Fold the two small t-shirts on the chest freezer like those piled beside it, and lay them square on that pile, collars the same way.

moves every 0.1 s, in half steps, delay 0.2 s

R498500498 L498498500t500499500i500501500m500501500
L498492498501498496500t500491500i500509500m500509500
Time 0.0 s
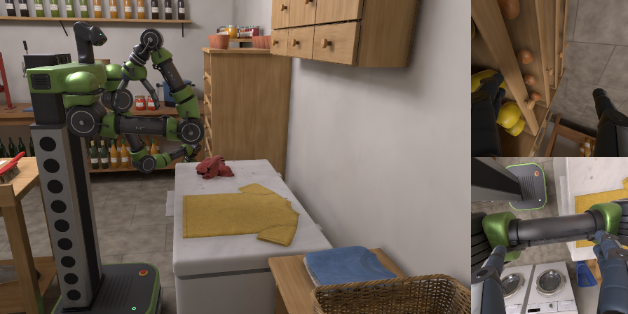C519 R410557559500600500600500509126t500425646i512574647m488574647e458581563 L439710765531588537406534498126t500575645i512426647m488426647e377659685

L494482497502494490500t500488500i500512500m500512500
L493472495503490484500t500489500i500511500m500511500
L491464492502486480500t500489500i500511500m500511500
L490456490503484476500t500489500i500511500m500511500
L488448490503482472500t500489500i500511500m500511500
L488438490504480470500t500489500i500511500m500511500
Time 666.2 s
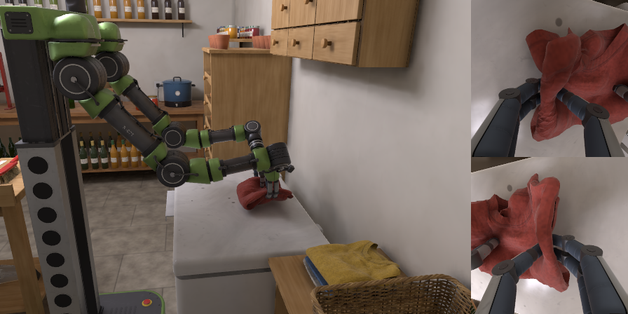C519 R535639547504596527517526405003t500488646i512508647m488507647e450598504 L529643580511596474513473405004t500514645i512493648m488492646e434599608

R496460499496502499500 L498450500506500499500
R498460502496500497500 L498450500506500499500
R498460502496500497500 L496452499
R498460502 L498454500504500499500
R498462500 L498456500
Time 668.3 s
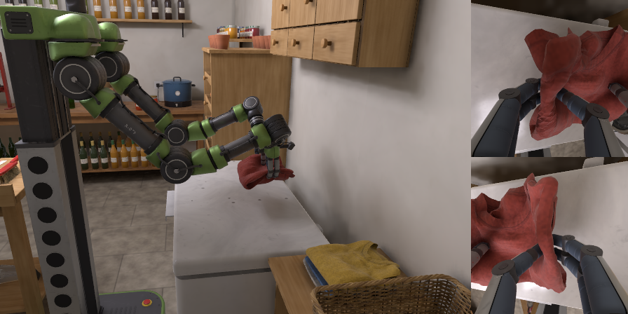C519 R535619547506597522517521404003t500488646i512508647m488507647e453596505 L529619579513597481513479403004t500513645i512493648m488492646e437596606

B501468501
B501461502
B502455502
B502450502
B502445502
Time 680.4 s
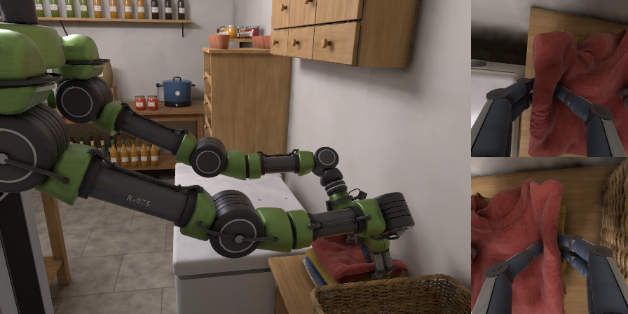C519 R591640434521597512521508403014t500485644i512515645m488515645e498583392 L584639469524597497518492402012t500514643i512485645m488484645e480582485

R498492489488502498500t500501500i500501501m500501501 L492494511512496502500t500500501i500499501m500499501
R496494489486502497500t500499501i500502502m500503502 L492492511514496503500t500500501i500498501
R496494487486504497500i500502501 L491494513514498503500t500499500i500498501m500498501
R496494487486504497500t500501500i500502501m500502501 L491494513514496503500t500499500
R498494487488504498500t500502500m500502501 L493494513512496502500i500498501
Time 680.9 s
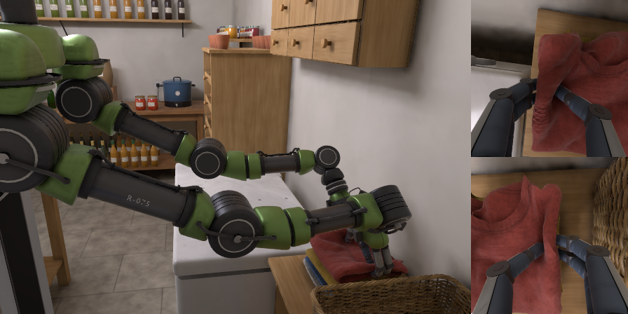C519 R591639433523597504520499402013t500483645i512513645m488513645e497584393 L583638470523597505520500402012t500516645i512487645m488487645e480582484

R498496487490502498500t500502500i500502501 L494494511512496502500
R498496487490502498500 L494496511510498502500t500496499m500499501
R498496489493502497500 L494496511508498502500
R498500491t500502498i500504500m500504500 L494500509i500499500
R497504493496502499500t500503498 L494502509
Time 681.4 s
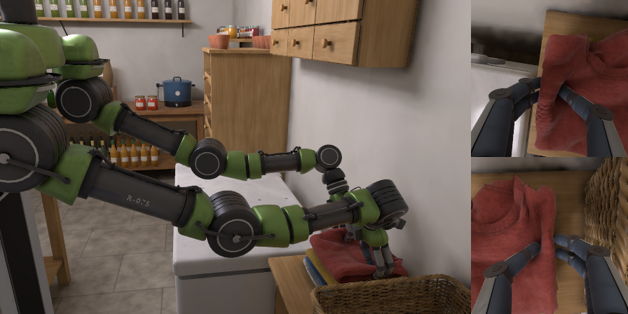C519 R591638431524597496518492402021t500477647i512515646m488515646e496585394 L583638472521597513522508403020t500522647i512485646m488485646e480582482

R497506493t500505498 L495506507t500494498
R497506495498500500500t500508498 L495508507502500500500
R497508495t500510497 L495508505
Rt500511497
R497498495t500511497 L495498505
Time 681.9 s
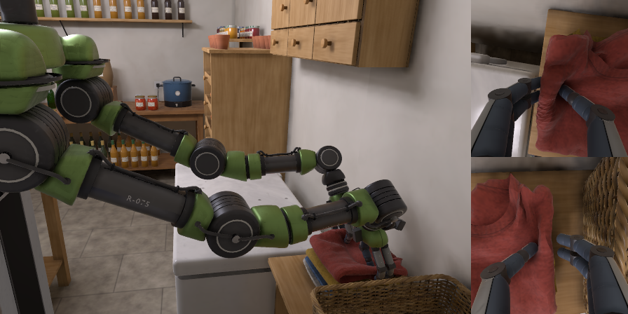C519 R591639430525597495518490402028t500474646i512519646m488519646e496585394 L583639472521597514522509403021t500523647i512484646m488484647e480582482

R497488495t500511497 L495488507m500499500
R497480495500500500500t500511497 L495480507
R497474495t500511497 L495474507500500500500
R497468493502500500500t500511497 L495470507498500500500
R497464493t500511497 L495466507
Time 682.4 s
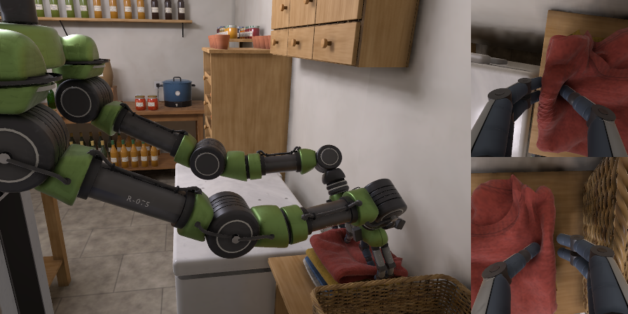C519 R591637431525597495518491402024t500478646i512519646m488519646e496585394 L582637472521597514522509403023t500524647i512484646m488484647e480582482

R497462493504500501500t500511497 L495462505496500499500
R497462495504498501500 L495462505496500499500
R496462497506498501500 L495462503494502499500
R494464499507498503500 L496462501492502498500t500496498i500497500m500498500
R494464499507498503500 L494464499492502498500t500495498
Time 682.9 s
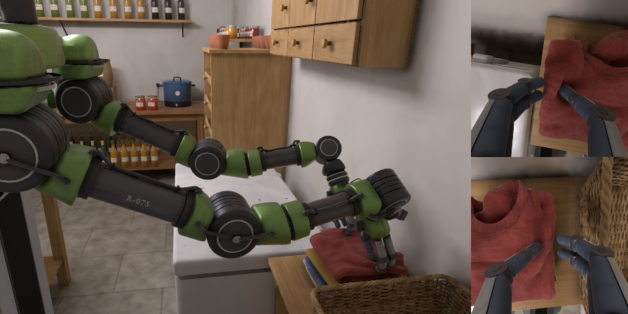C519 R591630431524597499519494402021t500480645i512519646m488519646e496584394 L582630472522597511521506403023t500524647i512484646m488483647e480582483

R494466501507498503500 L494466499492502498500t500494498m500498500
R494470501506500501500t500507498 L493472497t500492498
R494476501506500501500t500505498 L494476499494500501500t500492498
R494484499 L494484499t500492497
Rt500503499 Lt500492497
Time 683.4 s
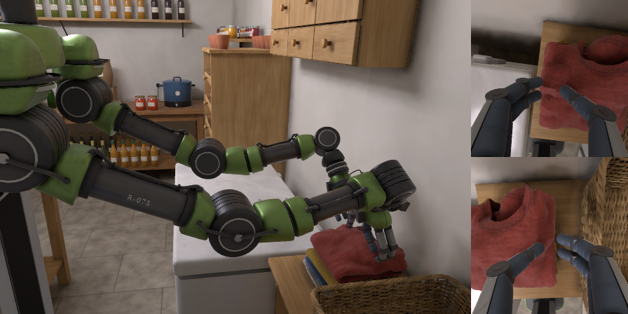C519 R590624432522597504520499402018t500484645i512519646m488519646e497583393 L582624471522597506520501402024t500523646i512482646m488481647e480582484

R496494497t500502499
Lt500493498
Rt500502499
Rt500502499 Lt500494499
Rt500502499 Lt500495499
Rt500502500
Lt500496499
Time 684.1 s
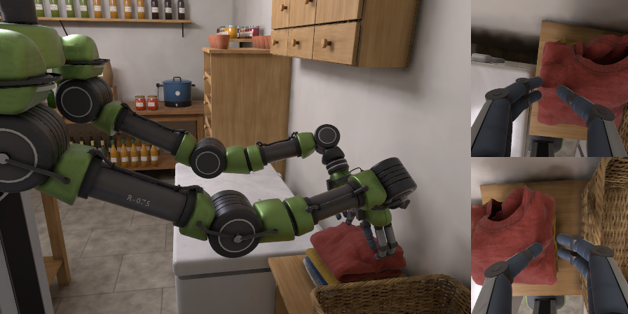C519 R590623432522597505520500402023t500479646i512519646m488519646e497583393 L582623470522597504520500402020t500518645i512482646m488481647e480582484

hold
Lt500497500
hold
Lt500497499
Rt500503499i500501500m500501500 Lt500497499
Rt500493499i500509500m500509500 Lt500507499i500491500m500491500
Rt500489499i500512500m500512500 Lt500513499i500487500m500488500
Rt500488499 Lt500513499
Rt500491499 Lt500510499i500494500
Rt500497500 Lt500503500
